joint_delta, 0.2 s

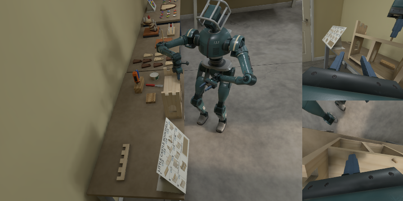R joints 95 32 -84 95 95 -98 101, 472 -117 256, 1 1 -100, 60 80 1, 0. L joints 61 37 -122 127 -54 -93 109, 404 80 153, 97 -25 6, -25 -97 0, 50. Torso joints 413. Base. Camera 1662 695 1386, -52 -52 -68, -58 80 -17

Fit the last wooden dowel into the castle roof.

R507497505495510487497501 L501501500503501499498500 B500500500
